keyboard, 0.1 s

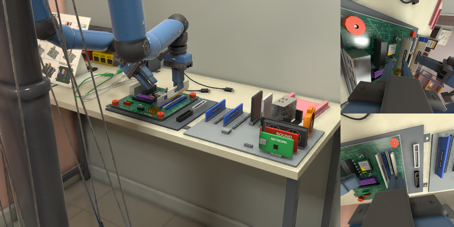R 15 575 1503, 0 100 0, 82 0 -58, 5. L -90 597 1587, 64 62 -45, 51 -78 -36, 26. Base. Camera 1489, -1 42 91, 100 3 0

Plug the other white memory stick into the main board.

R> a4 f8 w3 x5
